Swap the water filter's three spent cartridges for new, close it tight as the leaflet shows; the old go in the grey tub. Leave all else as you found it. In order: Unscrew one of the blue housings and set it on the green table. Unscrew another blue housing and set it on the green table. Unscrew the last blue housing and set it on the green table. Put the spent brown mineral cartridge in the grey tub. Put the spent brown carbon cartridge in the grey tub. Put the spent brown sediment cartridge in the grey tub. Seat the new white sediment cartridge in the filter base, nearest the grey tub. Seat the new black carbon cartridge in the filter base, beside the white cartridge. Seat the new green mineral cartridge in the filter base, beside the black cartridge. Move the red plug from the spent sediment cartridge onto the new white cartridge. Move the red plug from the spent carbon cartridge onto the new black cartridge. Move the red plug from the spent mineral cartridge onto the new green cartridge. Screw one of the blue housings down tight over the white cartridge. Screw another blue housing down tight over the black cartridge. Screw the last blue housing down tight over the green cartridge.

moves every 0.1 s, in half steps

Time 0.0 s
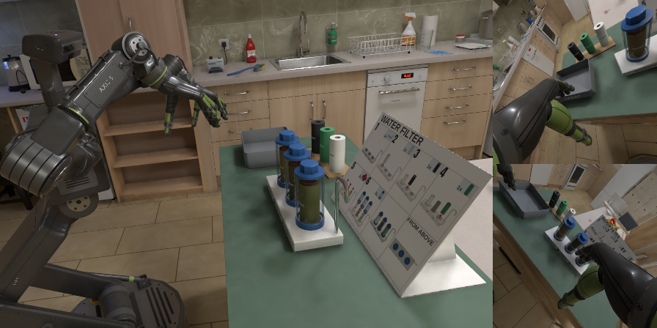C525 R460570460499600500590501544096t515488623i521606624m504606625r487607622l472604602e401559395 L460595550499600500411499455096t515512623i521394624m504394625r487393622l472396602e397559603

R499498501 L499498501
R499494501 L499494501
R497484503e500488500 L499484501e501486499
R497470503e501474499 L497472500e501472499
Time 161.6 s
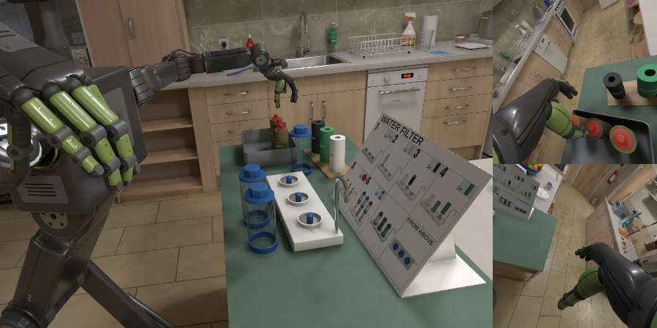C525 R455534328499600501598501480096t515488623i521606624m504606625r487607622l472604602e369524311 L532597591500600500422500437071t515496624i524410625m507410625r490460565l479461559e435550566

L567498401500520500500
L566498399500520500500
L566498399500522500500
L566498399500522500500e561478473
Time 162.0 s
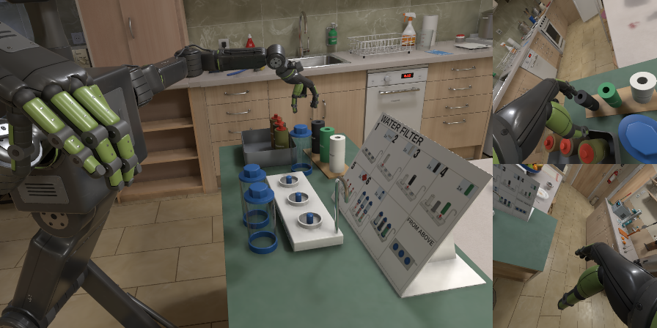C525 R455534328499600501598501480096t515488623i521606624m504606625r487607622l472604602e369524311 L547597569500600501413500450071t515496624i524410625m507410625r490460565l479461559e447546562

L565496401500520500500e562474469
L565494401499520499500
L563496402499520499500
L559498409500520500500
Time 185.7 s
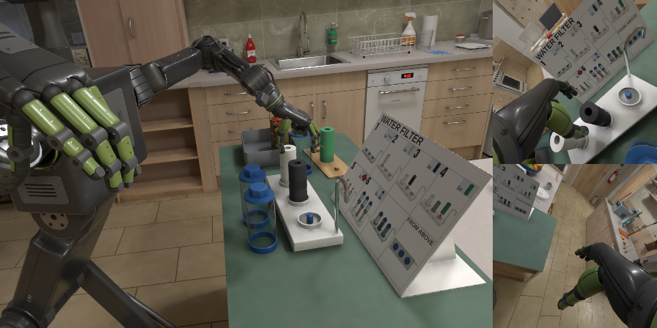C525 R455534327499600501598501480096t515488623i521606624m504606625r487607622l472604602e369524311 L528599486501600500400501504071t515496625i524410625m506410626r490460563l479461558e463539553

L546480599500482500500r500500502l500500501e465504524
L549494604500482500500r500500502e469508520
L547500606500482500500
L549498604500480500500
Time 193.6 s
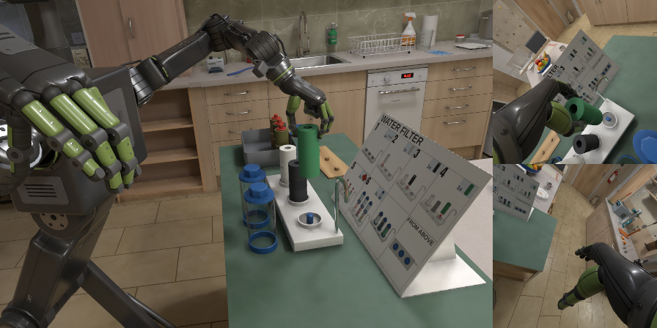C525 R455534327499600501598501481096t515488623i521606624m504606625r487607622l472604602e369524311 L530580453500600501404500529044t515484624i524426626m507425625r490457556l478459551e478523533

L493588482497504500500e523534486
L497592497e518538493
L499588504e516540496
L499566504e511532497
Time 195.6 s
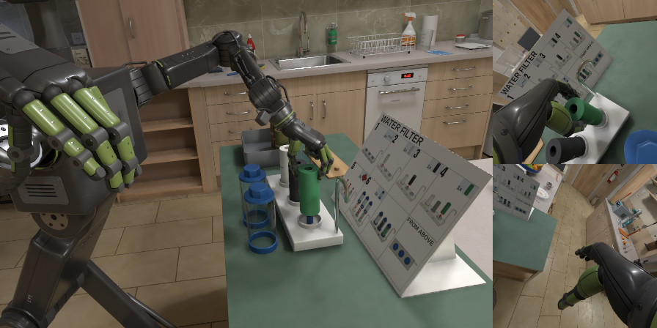C525 R455534327499600501598501481096t515488623i521606624m504606625r487607622l472604602e369524311 L530604452500600500404500529044t515484624i524426626m507425625r490457556l478459551e483534531

L496508501
L496508501
L497510503
L499510501t501471493
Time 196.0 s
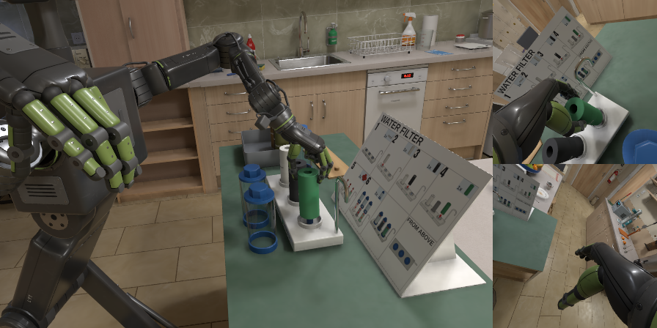C525 R455534327499600501598501480096t515488623i521606624m504606625r487607622l472604602e369524311 L530607452500600500404500529044t515484624i524426626m507425625r490457556l478459551e483535530

L499508501
L499506501
L499508501
L499510501
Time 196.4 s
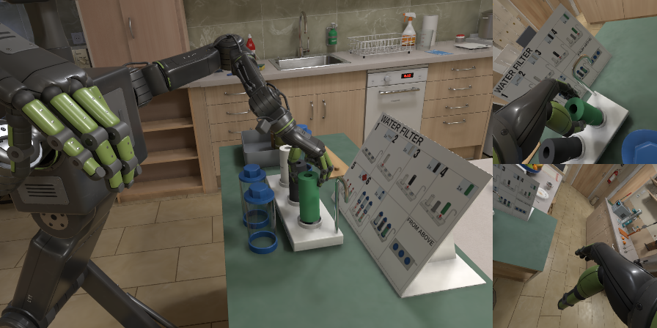C525 R455534327499600501598501480096t515488623i521606624m504606625r487607622l472604602e369524311 L530609452500600500404500529044t515484624i524426626m507425625r490457556l478459551e484537530

L497510503
L497508503
L499508501
L499508501
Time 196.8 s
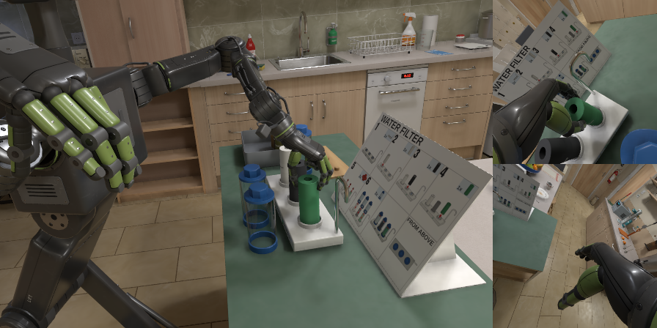C525 R455534327499600501598501480096t515488623i521606624m504606625r487607622l472604602e369524311 L530612452500600500404500529044t515484624i524426626m507425625r490457556l478459551e484538530

L499508501
L499508501
L499510501
L497510503
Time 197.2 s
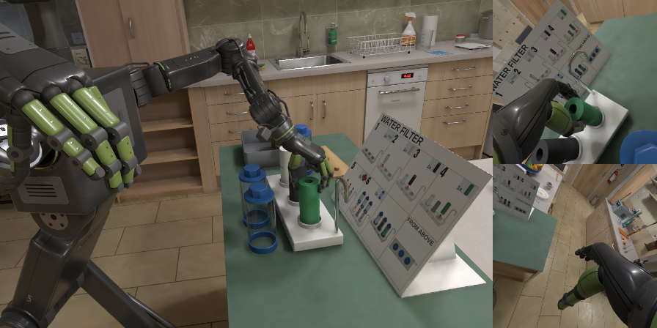C525 R455534327499600501598501481096t515488623i521606624m504606625r487607622l472604602e369524311 L530613452500600500404500529043t514484624i524426626m507425625r490457556l478459551e485539529

L497496503
hold
hold
hold
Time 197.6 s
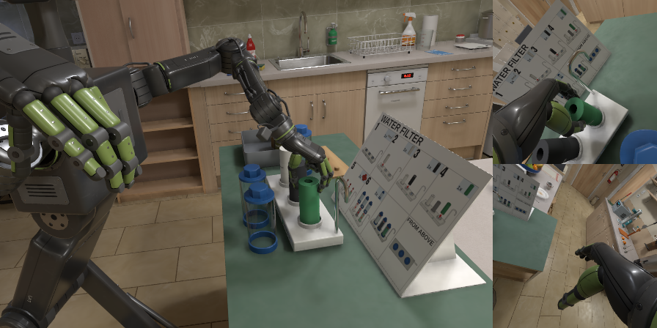C525 R455534327499600501598501481096t515488623i521606624m504606625r487607622l472604602e369524311 L530613452500600500404500530043t514484624i524426626m507425625r490457556l478459551e485539530

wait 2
L497498503t502479496i499511498m499511497
Lt501494499i500503499m500503499
Lt500501500i500499500m500499500
L499498501500498500500t500503500i500496500m500496500
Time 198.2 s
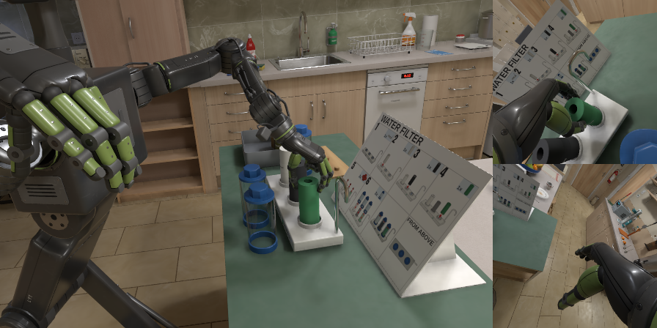C525 R455534327499600501598501480096t515488623i521606624m504606625r487607622l472604602e369524311 L530613452500600500404500529046t515485624i524425625m506424625r490457556l478459551e484539530

Lt500505500i500494500m500495500
L499496501t500512500i499485500m500486500r500501502l501502503
L497486503t500509500i499489500m500489500r500502506l500502505
L497468503t500505500m500494500r500502505l500501504
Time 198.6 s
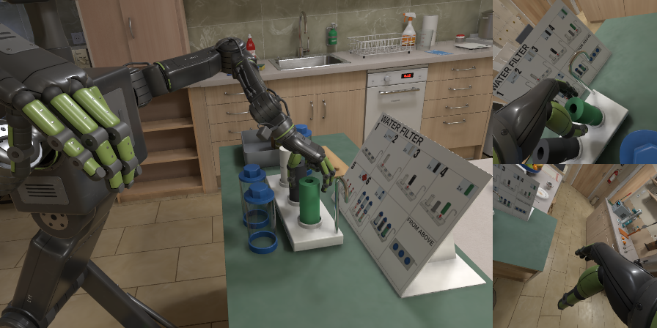C525 R455534327499600501598501480096t515488623i521606624m504606625r487607622l472604602e369524311 L530612452500600500404500529068t514495624i524412626m507412625r490458558l479460553e484539530

L497440503r500503504l500500502
L497416506r500502503l500500502
L497406525500496500500r500501503e473456524
L496414552500492500500i500501500e461462540
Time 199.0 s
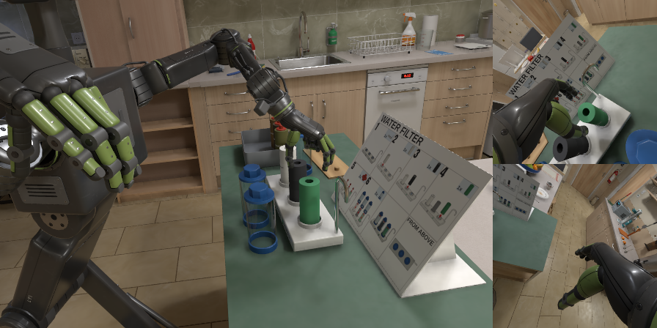C525 R455534327499600501598501480096t515488623i521606624m504606625r487607622l472604602e369524311 L530596454500600500404500527069t514495624i523411626m506411625r490461563l478461556e481531533

L493446583500484500500r500500502l501500502e449488560
L491482609500478500500r500499502e439512572
L491498620500476500500e434524572
L493500620501476501500l500500502e432526565
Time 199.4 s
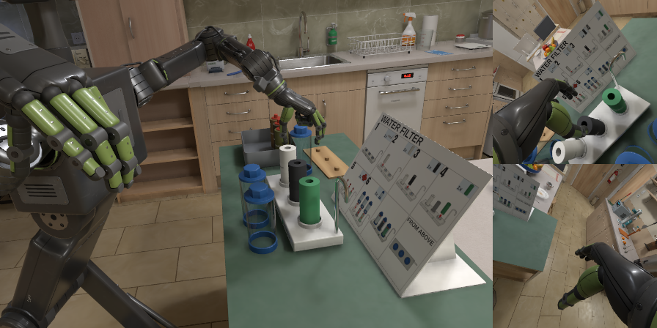C525 R455534327499600501598501481096t515488623i521606624m504606625r487607622l472604602e369524311 L528589476500600500401500513069t514495624i523412626m506411625r490460566l479461558e468532548

L493498617501476501500
L491500617500476500500
L492498619500476500500
L493500617501476501500
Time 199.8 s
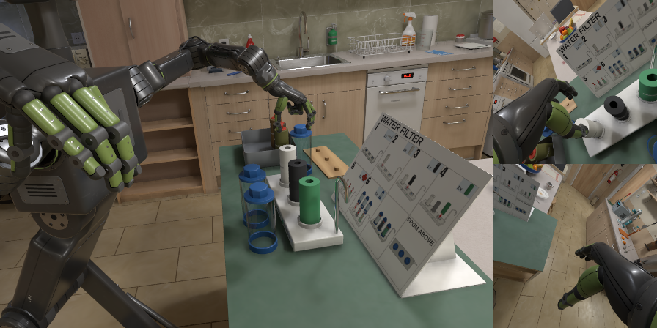C525 R455534327499600501598501481096t515488623i521606624m504606625r487607622l472604602e369524311 L526589502500600499400500495069t514495624i523412626m506411625r490460566l479461560e451541560

L493500617501476501500
L493498617500476500500
L492498616501476499500
L492500616501476499500
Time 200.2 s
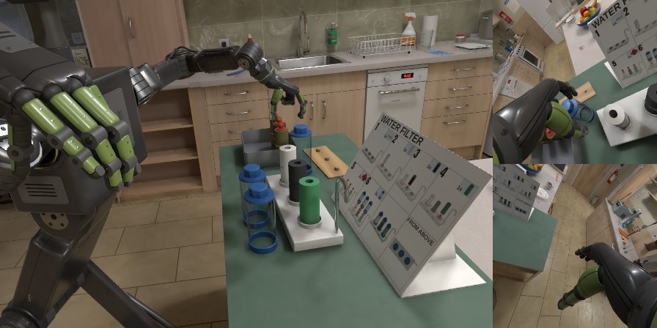C525 R455534328499600501598501481096t515488623i521606624m504606625r487607622l472604602e369524311 L525589528500600500403500476069t514495624i523412626m506411625r490460566l479461560e437549565

L493500617501476501500
L493498617501476501500e462524504
L495498616500476500500e472526503
L495498616501476499500
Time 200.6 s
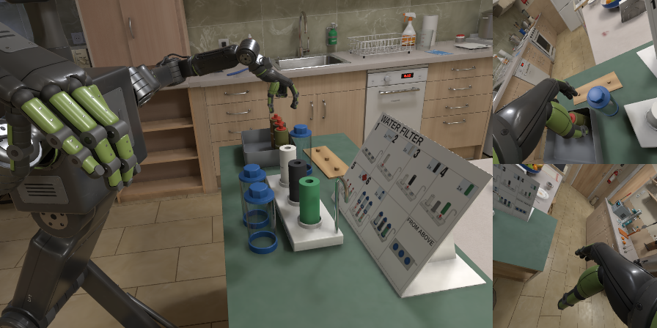C525 R455534328499600501598501480096t515488623i521606624m504606625r487607622l472604602e369524311 L523589554500600499409500459069t514495624i523412626m506411625r490460566l479461560e429554567

L492500616501476499500
L492500616500476500500
L495498616501476501500
L495498616503476500500
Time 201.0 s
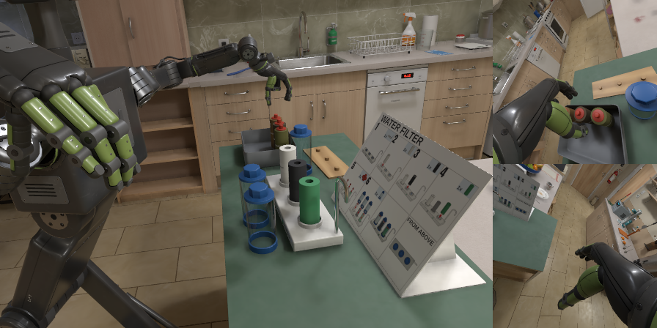C525 R455534328499600501598501481096t515488623i521606624m504606625r487607622l472604602e369524311 L522589576500600499416499445069t514495624i523412626m506411625r490460566l479461560e426555567

L493498615501476499500
L495502610501478499500
L496522592501480499500
L497542568503484500500
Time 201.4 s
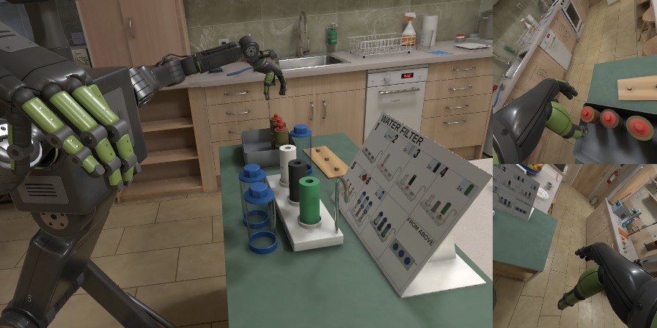C525 R455534328499600501598501480096t515488623i521606624m504606625r487607622l472604602e369524311 L520590601500600499427499432069t514495624i523412626m506411625r490460566l479461560e429553567

L500544537
L501532510
L501516499
hold
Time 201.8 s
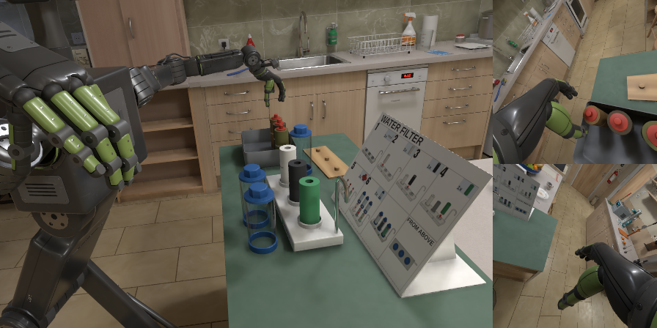C525 R455534328499600501598501481096t515488623i521606624m504606625r487607622l472604602e369524311 L520599609500600500431500428069t514495624i523412626m506411625r490460566l479461560e430553567

hold
hold
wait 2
L501496496
L501496493
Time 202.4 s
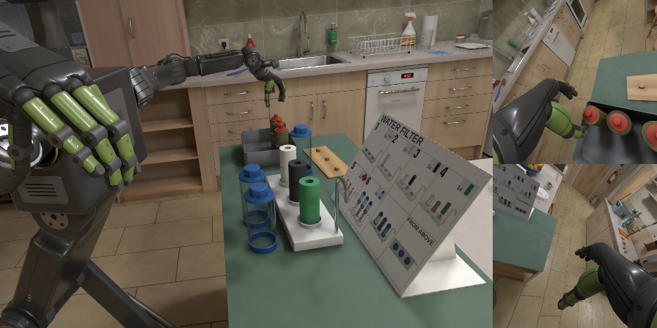C525 R455534328499600501598501481096t515488623i521606624m504606625r487607622l472604602e369524311 L520599608500600501431500428069t514495624i523412626m506411625r490460566l479461560e430553567

hold
hold
hold
L499508499t501490500i500510500m500511500
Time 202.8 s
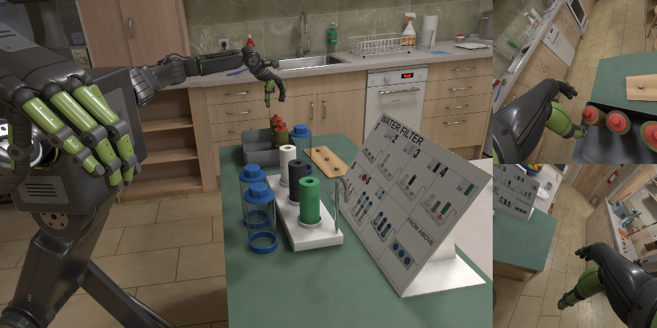C525 R455534328499600501598501480096t515488623i521606624m504606625r487607622l472604602e369524311 L520599608500600501431500428068t514495624i523412626m506412625r490460566l479461560e430553567

L497520500t501488500i500511500m500512500
L497534500t500489500i500511500m500512500e501508499
L499540499497498500500t500490500i500512500m500512500e501508499
L501534499t500490500i500512500m500512500
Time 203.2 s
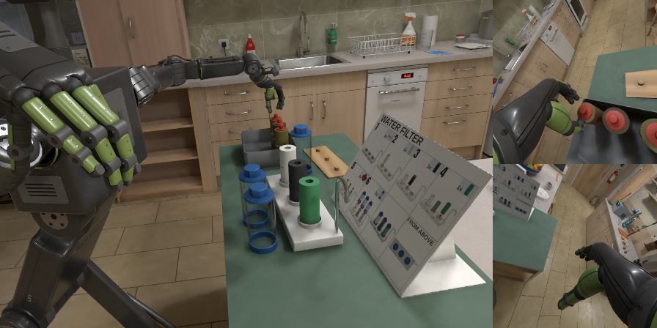C525 R455534328499600501598501480096t515488623i521606624m504606625r487607622l472604602e369524311 L519607608500600499431499427039t515481625i523428626m506428626r490460566l479461560e430554567

L500524500t500491500i500506500m500506500
L499512499t500498500
Lt500494499i500506499m500505499r500500499l500500499
Lt500496500i500503500m500502500r499500500l501500500
